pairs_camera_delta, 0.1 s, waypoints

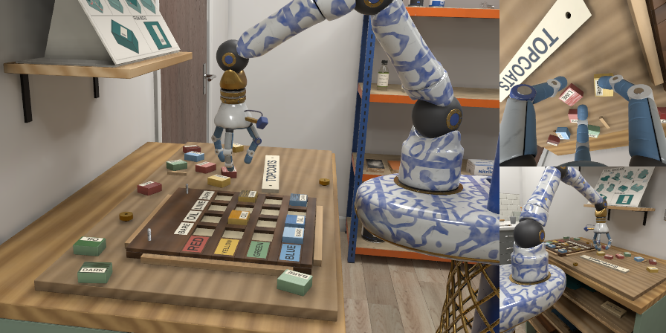R -39 -16 1261, 0 92 39, -95 12 -30, 53, tips 0 -35 147, 30 17 146, -30 17 146. Base. Camera 418, 3 -96 -28

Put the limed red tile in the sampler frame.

position x=-10 y=-12 z=+39 rotation rx=-5.2 ry=-15.1 rz=-4.7 grip=+1 thumb thumb_x=+0 thumb_y=+0 thumb_z=+0 index index_x=+0 index_y=+0 index_z=+0 middle middle_x=+0 middle_y=+0 middle_z=+0 | base forward=+0 left=+0 turn_left=+0.0
